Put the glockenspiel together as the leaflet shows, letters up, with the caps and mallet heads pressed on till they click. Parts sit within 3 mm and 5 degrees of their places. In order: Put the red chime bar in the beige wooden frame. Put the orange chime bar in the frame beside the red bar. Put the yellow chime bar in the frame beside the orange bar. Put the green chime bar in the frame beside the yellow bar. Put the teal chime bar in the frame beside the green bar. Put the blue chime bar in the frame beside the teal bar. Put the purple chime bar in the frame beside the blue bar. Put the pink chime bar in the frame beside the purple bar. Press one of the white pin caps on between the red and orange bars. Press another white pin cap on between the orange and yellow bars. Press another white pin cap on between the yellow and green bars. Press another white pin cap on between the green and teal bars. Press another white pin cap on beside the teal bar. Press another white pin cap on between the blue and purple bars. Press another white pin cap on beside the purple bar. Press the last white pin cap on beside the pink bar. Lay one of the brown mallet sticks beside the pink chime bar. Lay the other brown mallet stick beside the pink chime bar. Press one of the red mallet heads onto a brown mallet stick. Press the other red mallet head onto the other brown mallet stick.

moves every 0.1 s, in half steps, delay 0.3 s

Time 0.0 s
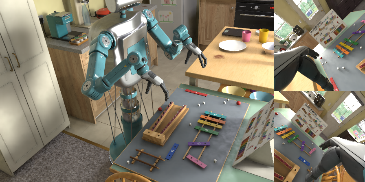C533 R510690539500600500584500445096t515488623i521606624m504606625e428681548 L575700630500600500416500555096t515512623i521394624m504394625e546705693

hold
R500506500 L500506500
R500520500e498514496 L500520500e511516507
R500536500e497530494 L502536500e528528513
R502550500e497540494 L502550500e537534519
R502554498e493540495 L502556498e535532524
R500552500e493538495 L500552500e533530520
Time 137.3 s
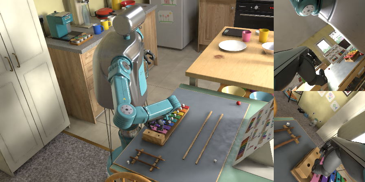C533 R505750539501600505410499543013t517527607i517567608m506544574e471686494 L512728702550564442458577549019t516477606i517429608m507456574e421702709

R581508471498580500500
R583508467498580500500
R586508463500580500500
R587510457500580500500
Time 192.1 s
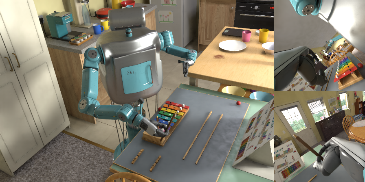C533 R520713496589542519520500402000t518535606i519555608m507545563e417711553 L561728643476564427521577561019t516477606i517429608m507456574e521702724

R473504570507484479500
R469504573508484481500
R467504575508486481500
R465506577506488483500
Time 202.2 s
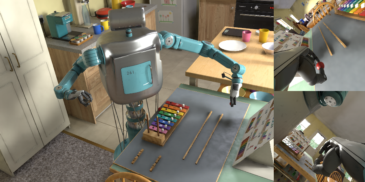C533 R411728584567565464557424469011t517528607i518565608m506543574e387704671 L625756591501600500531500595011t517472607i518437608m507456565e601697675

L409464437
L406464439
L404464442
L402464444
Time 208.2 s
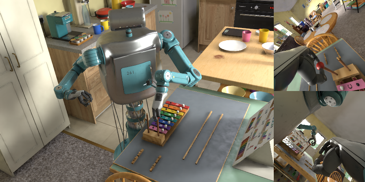C533 R411728584567565464557424469011t517528607i518565608m506543574e387704671 L509725536500600499528501596014t517474607i517435608m507455562e565708604

Lm500500507
Lm500500506
L500494500m500500506
L500482500
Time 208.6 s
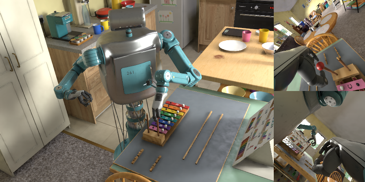C533 R411728584567565464557424469011t517528607i518565608m506543574e387704671 L509725536500600499528501596024t516480607i516426608m507456567e565708604

L501466508502510500500
L502452518502522500500
L504452530500538498500
L506462544500554500500
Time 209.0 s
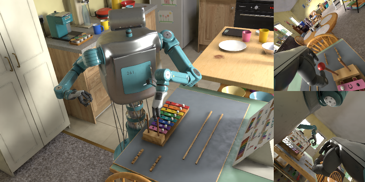C533 R411728584567565464557424469011t517528607i518565608m506543574e387704671 L509722536499600499529501596025t516480606i516426607m507456574e565707603

L505486554500566500500
L506512560500574500500
L506532562502576500500
L506538562502578502500
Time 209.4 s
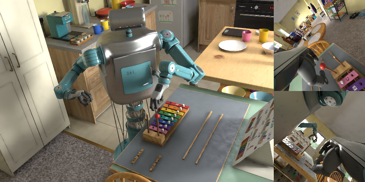C533 R411728584567565464557424469011t517528607i518565608m506543574e387704671 L510713544500600500558500582025t516480606i516426607m507456574e570703603

L506542562502578502500
L506542562502578500500
L506542564502576500500
L506542562502576500500
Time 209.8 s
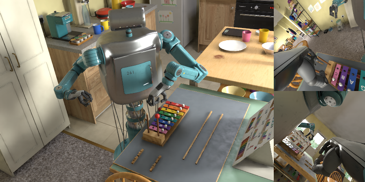C533 R411728584567565464557424469011t517528607i518565608m506543574e387704671 L511720557500600499593500538025t516480606i516426607m507456574e576705609

L508542561502578500500
L506542562502578500500
L506542562502576500500e496498497
L506540562500576500500e505482491
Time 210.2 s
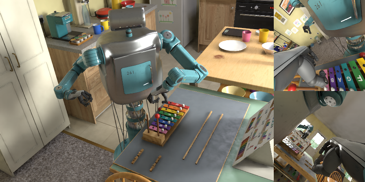C533 R411728584567565464557424469011t517528607i518565608m506543574e387704671 L512728570500600499598500482025t516480606i516426607m507456574e577707612

L506540562500576500500e510472485
L506540562500576500500e509462479
L506540562502576500500e503462473
L506540562502576498500e494466472
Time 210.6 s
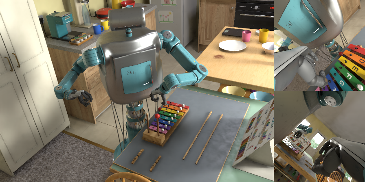C533 R411728584567565464557424469011t517528607i518565608m506543574e387704671 L514737584500600499573500431025t516480606i516426607m507456574e577707612

L506540562500576500500e488470471
L508538560500576500500e482474472
L507536554500568500500e476482473
L504530546500558500500e477490477
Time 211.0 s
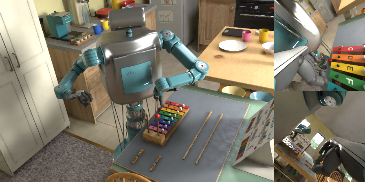C533 R411728584567565464557424469011t517528607i518565608m506543574e387704671 L515746597500600500524500403025t516480606i516426607m507456574e578700607

L502524534502542500500e479492480
L501520520502524500500e484492486
L501518510500512500500e491496493
L501516504
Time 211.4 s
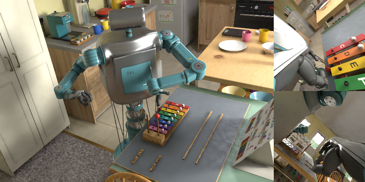C533 R411728584567565464557424469011t517528607i518565608m506543574e387704671 L516753608500600500476500403025t516480606i516426607m507456574e574695602

L500512500
hold
hold
hold
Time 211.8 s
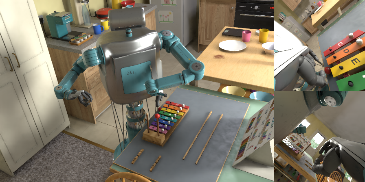C533 R411728584567565464557424469011t517528607i518565608m506543574e387704671 L516757610500600500468500405025t516480606i516426607m507456574e572695600

L500510500
L498522500
L498536498
L498544498
L500542500
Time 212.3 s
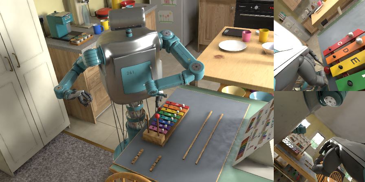C533 R411728584567565464557424469011t517528607i518565608m506543574e387704671 L516758610500600500469500405025t516480606i516426607m507456574e571696600

L500534500
L500520500
L500510500
hold
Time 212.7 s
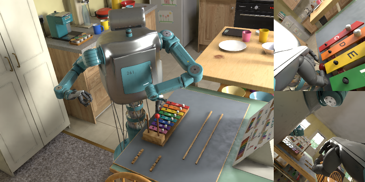C533 R411728584567565464557424469011t517528607i518565608m506543574e387704671 L516767610500600500469500405025t516480606i516426607m507456574e570700601

hold
hold
L500500500t501496500i501505500
hold
